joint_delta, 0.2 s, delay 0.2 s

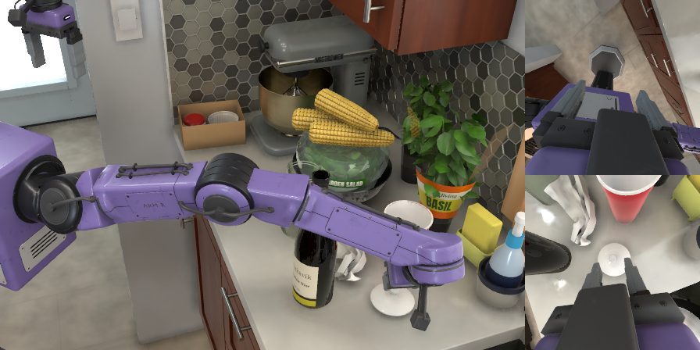R joints 154 65 -57 41 59 -100 -83, 308 -778 86, 48 29 -83, 51 -86 0, 42. L joints 142 12 94 89 96 129 -141, 290 -42 375, 0 0 -100, 0 -100 0, 94. Torso joints 756. Camera -513 -897 903, 72 36 -59, 45 -90 0

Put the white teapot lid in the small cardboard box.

R495505505498497509496500 L500499499499500500499500
